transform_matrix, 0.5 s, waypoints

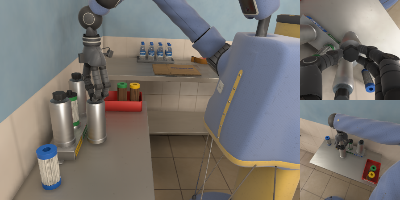R 677 18 205, 0 0 -100, -58 81 0, 30, tips 0 -26 176, 15 26 177, -15 26 178. Base. Camera 583 807 511, -13 -91 -39, -99 12 5
matrix: -0.814 -0.580 -0.002 0.677 -0.580 0.814 0.001 0.018 0.002 0.002 -1.000 0.205; gripper: 0.030; thumb: 0.000 -0.026 0.176; index: 0.015 0.026 0.177; middle: -0.015 0.026 0.178
base: 0.000 0.000 0.000

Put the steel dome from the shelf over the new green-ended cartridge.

matrix: -0.587 -0.810 0.005 0.678 -0.810 0.587 0.001 0.018 -0.004 -0.003 -1.000 0.270; gripper: 0.015; thumb: 0.000 0.001 0.165; index: 0.015 0.005 0.170; middle: -0.015 0.004 0.170
